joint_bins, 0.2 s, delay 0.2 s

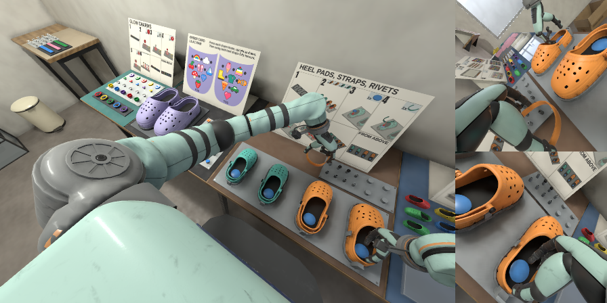R joints 75 77 -105 133 66 -66 105, 320 -249 53, -39 -1 -92, 92 1 -39, 26, tips 13 12 104, 12 66 105, 6 37 62. L joints 58 14 -38 65 96 -88 -23, 521 -32 88, 0 0 -100, -1 100 0, 48, tips 12 3 105, 12 -77 105, 6 -37 56. Torso joints 290. Base. Camera 94 41 595, 43 35 -83, 57 -82 -5

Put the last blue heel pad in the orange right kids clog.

130 133 130 136 125 123 133 83 128 128 128 128 128 128 128 128 128 128 128 128 127 128 128 127 104 128 128 128 128 128 128 128 128 128 128 128 128 128
